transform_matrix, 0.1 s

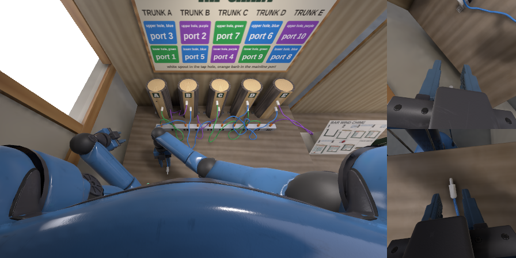R 280 173 930, -50 -5 -87, -10 100 0, 37. L 371 381 1123, 49 1 -87, -74 -53 -42, 36. Base. Head 0 62. Camera 95 1 1738, 47 0 -88, 0 -100 0
right matrix: -0.862 -0.097 -0.498 0.280 -0.084 0.995 -0.048 0.173 0.500 0.000 -0.866 0.930; gripper: 0.037
left matrix: 0.464 -0.736 0.493 0.371 -0.849 -0.528 0.011 0.381 0.252 -0.424 -0.870 1.123; gripper: 0.036
base: 0.000 0.000 0.000
head: 0.000 1.081

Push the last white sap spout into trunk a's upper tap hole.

right matrix: -0.864 -0.053 -0.500 0.274 -0.046 0.999 -0.027 0.173 0.501 0.000 -0.866 0.913
left matrix: 0.463 -0.736 0.494 0.371 -0.849 -0.527 0.011 0.381 0.252 -0.424 -0.870 1.123
